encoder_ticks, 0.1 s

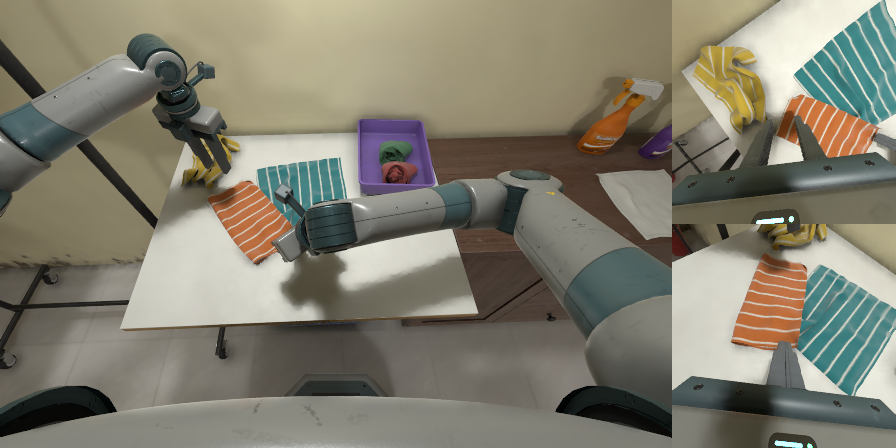R joints 61 15 -92 123 29 -82 64, 486 109 855, 43 39 -82, 67 -74 0, 0. L joints 68 46 -66 98 73 -95 27, 648 292 925, 9 -3 -100, -34 -94 0, 40. Torso joints 732. Base. Head 0 56. Camera 127 2 1445, 56 0 -83, 0 -100 0
2741,2224,1004,3450,2383,1119,2781,0,2822,2566,1293,3159,2878,972,2361,40,732,0,0,2048,2048,2685

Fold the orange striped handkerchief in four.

2784,2241,1024,3480,2464,1120,2736,12,2822,2566,1293,3159,2878,972,2361,40,733,0,0,2048,2050,2683
